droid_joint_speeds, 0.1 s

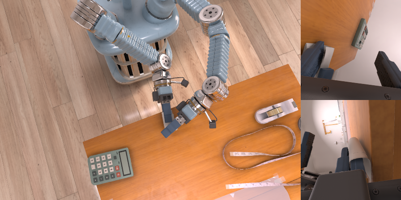R joints -26 34 4 106 -129 63 -146, 675 -61 774, 97 -23 -10, -11 -6 -99, 6. L joints 5 61 60 47 -19 51 -140, 718 -76 808, 30 -86 -40, 15 -37 92, 93. Torso joints 238. Camera 785 -173 1704, -22 8 -97, 36 93 0

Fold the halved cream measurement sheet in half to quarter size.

[-0.01, -0.01, -0.01, 0.00, 0.04, -0.02, -0.08, 1.00, 0.00, 0.00, 0.00, -0.01, 0.00, 0.00, 0.00, 0.00, 0.000]
